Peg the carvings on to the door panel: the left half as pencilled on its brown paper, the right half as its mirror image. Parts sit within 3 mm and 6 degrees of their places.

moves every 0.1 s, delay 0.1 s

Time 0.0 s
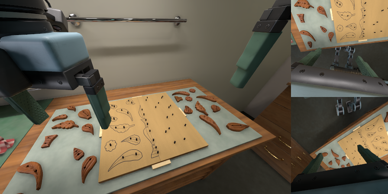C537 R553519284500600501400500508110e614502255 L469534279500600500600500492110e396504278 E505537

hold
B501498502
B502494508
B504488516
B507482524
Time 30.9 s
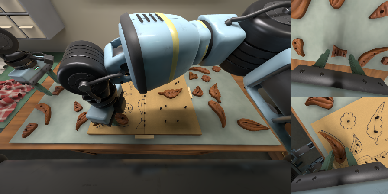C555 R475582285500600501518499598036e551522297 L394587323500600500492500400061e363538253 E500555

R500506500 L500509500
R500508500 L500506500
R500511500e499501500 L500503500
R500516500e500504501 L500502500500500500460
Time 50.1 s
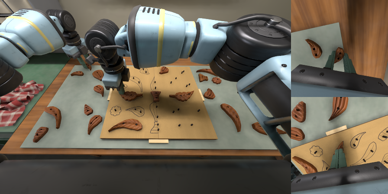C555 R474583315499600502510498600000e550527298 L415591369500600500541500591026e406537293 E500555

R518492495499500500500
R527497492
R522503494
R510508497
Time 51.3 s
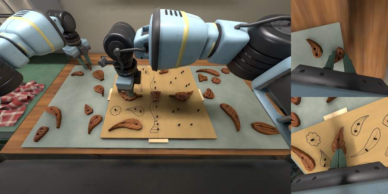C555 R485584313499600501510499600000e561527299 L414591370500600500541500591026e406537294 E500555

R499502502
hold
hold
R499499500 L500490500
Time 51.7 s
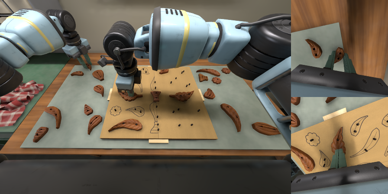C555 R485584312499600501510499600000e562527299 L414591369500600500541500591026e406537293 E500555

R501496501 L500479500500501500500
R507491503500504500500 L504476497500507500500
R515488505500508500540 L510480493500515500500
R525491509500513500540 L516485489500526500500
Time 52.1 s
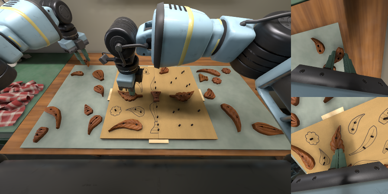C555 R487581313499600501514499599003e563526298 L416583368500600500548500587026e405534293 E500555

R534495512499518500540 L521491484500536500500
R542498515499522500529 L526496481500543500500e486496493
R547499517500524500500 L529499480499547500500e491498495
R548500517500524500500 L530500479499548500500e494500497
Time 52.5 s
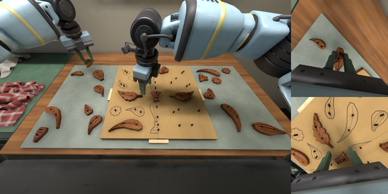C555 R503579319499600501542500591053e576524297 L426579361499600500588501547026e400532290 E500555

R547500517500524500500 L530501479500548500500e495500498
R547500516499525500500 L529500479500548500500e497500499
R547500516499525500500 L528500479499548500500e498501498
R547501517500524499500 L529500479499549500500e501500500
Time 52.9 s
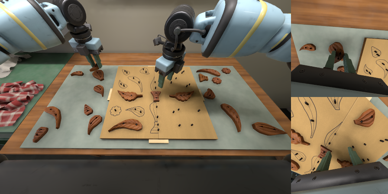C555 R524579326498600500573501568053e593524293 L439579352499600500597501474026e397531289 E500555

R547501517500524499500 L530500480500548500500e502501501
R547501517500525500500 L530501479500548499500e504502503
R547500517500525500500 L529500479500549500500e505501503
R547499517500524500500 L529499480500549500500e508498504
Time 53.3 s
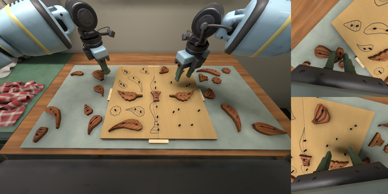C555 R545579334499600501593501536053e606525287 L452579343499600501553501415026e398532289 E500555

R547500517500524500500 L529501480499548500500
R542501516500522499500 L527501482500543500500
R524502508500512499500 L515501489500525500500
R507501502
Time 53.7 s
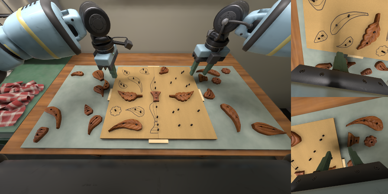C555 R564580341499600501600501503053e614526281 L464580335499600501489501401000e401533291 E500555

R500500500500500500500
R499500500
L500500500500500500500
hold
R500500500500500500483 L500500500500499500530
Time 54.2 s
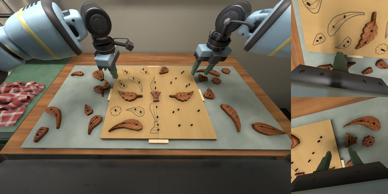C555 R565580341499600501600501502053e614527281 L465580335499600501487500401000e402533291 E500555

R496496499500500503500 L498501500500494500500
R490491497500500507500 L497501500500487500500
R481486495500500513500 L494502500500477500500
R474482493499499519500 L491503499500467500500
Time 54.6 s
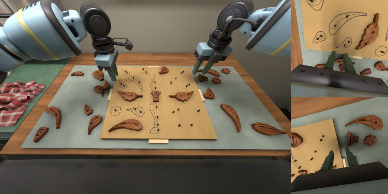C555 R563578340494600501600506502036e615527280 L464580335499600501497501400030e401533291 E500555

R469480491499499522500 L489504499500459500500e492500496
R465477491499500525500 L488505499500454499500e490500495
R463476490499500526500 L488505499500453499500e489501494
R463476490500500526500 L488505499499453500500e491502495
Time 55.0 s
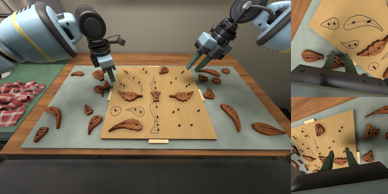C555 R549569337462593500592538503036e619529278 L459582334499600501554501416030e398533289 E500555

R464476491500500526500 L488504499499453500500e493501496
R467478491499499524500 L489504499500456500500e493501496
R472481492499499521500 L491503500500463500500e492500495
R478486494500500516500 L492503500500471500500
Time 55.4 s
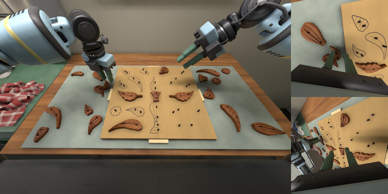C555 R534558333430572499572570503036e621535276 L454584334499600500595501470030e394534287 E500555

R486491497500500510500 L495501500500481500500
R492494498500500506500 L497500500500489500500
R497498499500500503500 L499500500
L500501500
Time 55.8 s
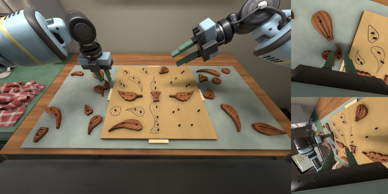C555 R527553331419559498559581503036e622538276 L452584334499600500600501502030e392534286 E500555

R500501500 L500501500500500500500
hold
hold
L501505499
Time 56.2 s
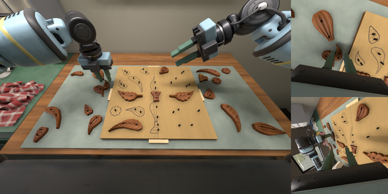C555 R527554331418558498558581503036e622538275 L452584334499600500600501502030e392534286 E500555

L501510499500499500500
L500511500
L499509500
L500507500
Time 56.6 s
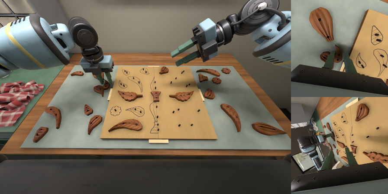C555 R527554331419558498558581503036e622538275 L452588334499600500600501503030e392536286 E500555

L500505500
hold
L500501500
L500500500500500500489
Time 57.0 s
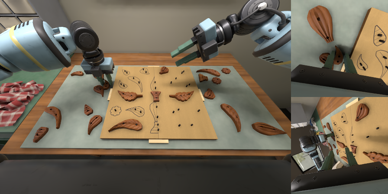C555 R527554331419558498558581503036e622538275 L452590334499600500600501503030e392537286 E500555

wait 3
L500500500500500500494
hold
hold
R497497500500500503500 L500493500
R493494499500500506500 L501485500500500499500
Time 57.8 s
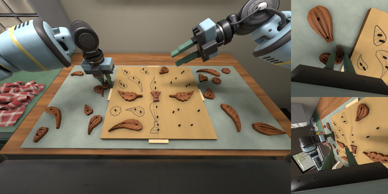C555 R527554331419558498558581503036e622538275 L452590334499600500600501503025e392537286 E500555

R488491498500501510500 L507479500500500494500
R484487499500501513500 L514474500499499487500
R481484499500501516500 L523462501499499477500e492495494
R478483498499501518500 L532452501499499469500e489498492
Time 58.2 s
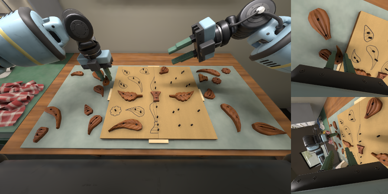C555 R522549330411546499546589503036e622542275 L455581334509600500599491504024e391535285 E500555

R478482497499501518500 L539444501499499462500e490505493
R478483498500501518500 L543443500499499458500
R479482498500501518500 L544444501499500457500
R481485498500500517500 L543451501499500458500
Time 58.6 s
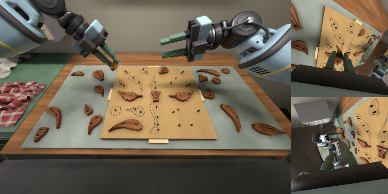C555 R512542329402520500520598502036e619550277 L472558334560580499580440505024e387537282 E500555

R484487499500500514500 L542458501499499458500
R488490499500501510500 L540466501498499460500e510539502
R493493499500500506500 L533476501498500467500e513536502
R496497499500500504500 L526485501499500475500
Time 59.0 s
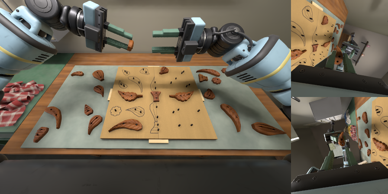C555 R505536328400499501499600502036e615558278 L490539335595531499531405507024e389551283 E500555

L516494501500499484500
L508499500500499492500
R500499500 L503500499500500497500
hold
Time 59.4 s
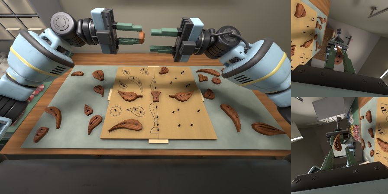C555 R504535328400496501496600502036e614560279 L498535335600505500505400507024e394562283 E500555

hold
hold
R497498500 L500500500
R494496500
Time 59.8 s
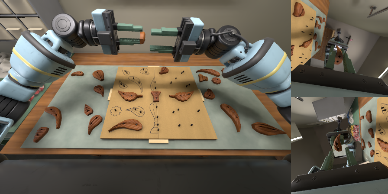C555 R504535328400496501496600502036e614559279 L498535335600504499504400508024e394562283 E500555

R492496500
R491498500
R490499500
R490499501
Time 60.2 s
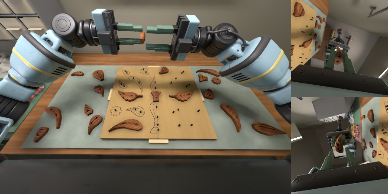C555 R500534328400496501496600502036e612558280 L498535335600504499504400508024e394562283 E500555

R492499501
R495500500
R497500500
hold
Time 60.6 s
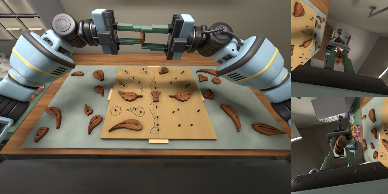C555 R497533328400496501496600502036e610558282 L498535335600504499504400508024e394562283 E500555

hold
R500500500500500500464
hold
hold
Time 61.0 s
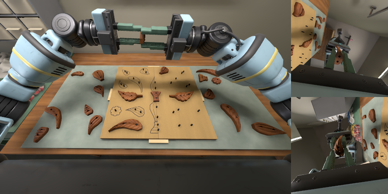C555 R497533329400496501496600502027e610558282 L498535335600504499504400508024e394562283 E500555

hold
hold
hold
L500501500500500500520
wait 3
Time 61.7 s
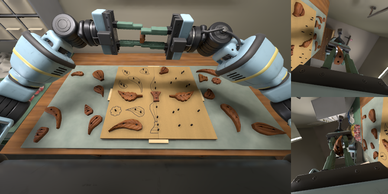C555 R497533329400496501496600502026e610558282 L498536335600504499504400508041e394563283 E500555

hold
hold
L498499500
L494499500
L486499500
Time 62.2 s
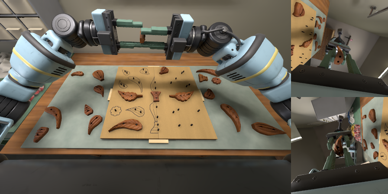C555 R497533329400496501496600502026e610558282 L498535335600504499504400508044e394562283 E500555

L478499501
R499501500501500498500 L472500499503501502500
R497503500503500494500 L469503495508501506500
R494506499507500488500 L466506490515502511500e476488485
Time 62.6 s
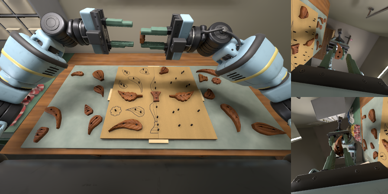C555 R497534328400497501497600502026e610557282 L489535335600505499505400506044e389563280 E500555

R491511498510499482500 L465511484522503516500e474483483
R490515499513497478500 L462515480528507520500
R489518500514496475500 L458520478531510523500
R488522500515495473500e483456511 L455523477533514525500
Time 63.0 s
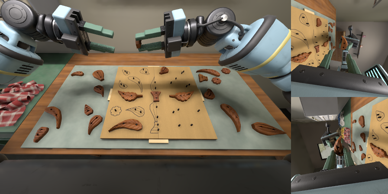C555 R493538328402521500521596517026e609545286 L473540329596528499527407474044e379557273 E500555

R487523499515494472500 L455524477531517526500
R487524500514492472500 L455526477529520526500
R488525500512490473500 L455527477527522526500
R488527500511489473500 L454528477525525526500e483488477
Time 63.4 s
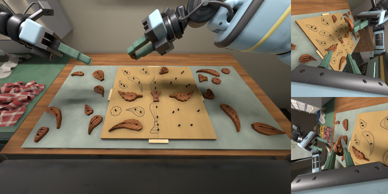C555 R488548328419559500554574540026e598528291 L453550318578563499543446428044e370551263 E500555

R487527499511488473500 L455529477522528526500
R487527499510487473500 L454530477520531526500
R487528499508486473500 L455530477516531525500
R487529499506486474500 L456530478512532525500
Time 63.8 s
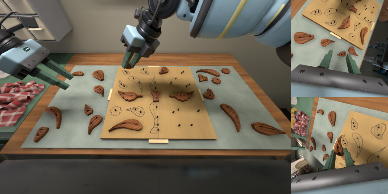C555 R482560328451587500569539562026e579518295 L432563308546589499519490402044e363547253 E500555

R488529499504486475500 L458531479509532524500
R490529500503488478500 L464530481506528521500
R492528499502490482500 L471528485504523517500
R494523499501493488500 L480524490502516512500
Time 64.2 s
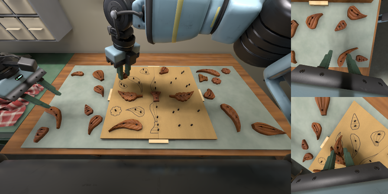C555 R477573328486599500563509577026e554517296 L414577298512599500473503404044e359546243 E500555

R497517500501496493500 L489517494500509507500
R499512500500498497500 L495511497500504503500
R500506500 L499506499500501501500
R500502500500500500500 L500502500
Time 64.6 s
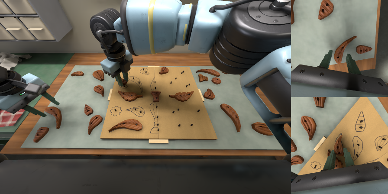C555 R475582327500600500557500582026e545520295 L407585295500600500457500410044e357546238 E500555

hold
hold
R499501501 L500505501
R498503501500501500500 L500509501
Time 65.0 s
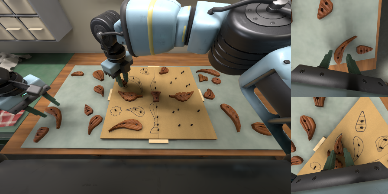C555 R475582327500600500557500582026e545520295 L407586295499600500457500410044e357546238 E500555

R499504500 L500511501
R500504500 L500511500
R500506500 L500509500
R500508500 L500506500
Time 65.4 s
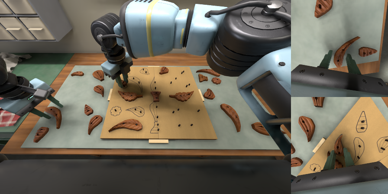C555 R475584328500600500558500581026e544521295 L407590295499600500457500410044e357547238 E500555

R500511500 L500503500
R500518500 L500502500500499500460
R500522500 L500501501500499500460
R500522500e498507502 L500501501500500500463
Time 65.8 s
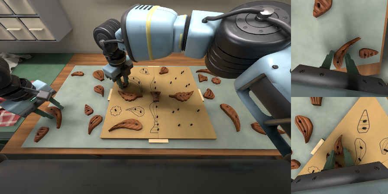C555 R474588328499600501558500581026e544523296 L407592295499600500458500409031e357547238 E500555

R500520500
R500517500
R500510500 L499500502
R500502500
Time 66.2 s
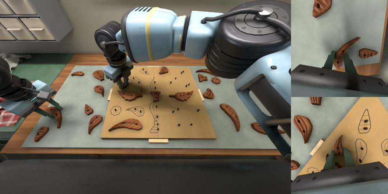C555 R474588328499600501558500582026e544523296 L407592295499600500458500409030e357547238 E500555

R500500500
hold
hold
Le499496499
Le498491498
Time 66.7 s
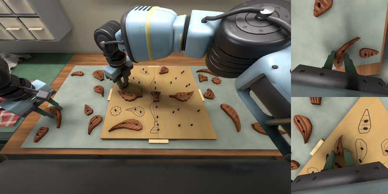C555 R474588328499600500558500582026e544522296 L407591295499600500458500409030e357547238 E500555

hold
Le500491501
hold
Le499491499
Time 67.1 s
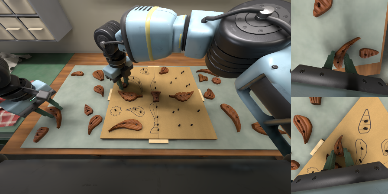C555 R474588328500600500558500582026e544522296 L407591295499600500458500409030e357543237 E500555

L500501500
Le499491500
hold
Le499492500
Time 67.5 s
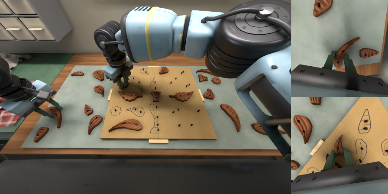C555 R474588328500600501558500582026e544522296 L407592295499600500458500409030e357540237 E500555

hold
Re500500499 Le500492500
hold
hold
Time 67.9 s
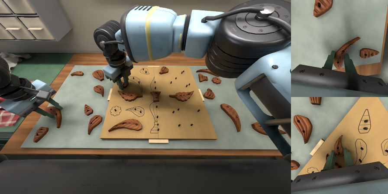C555 R474588328500600501558500582026e544523296 L407592295499600500458500409030e357537237 E500555

hold
hold
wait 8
R500500500500500500510
R500500500500500500508
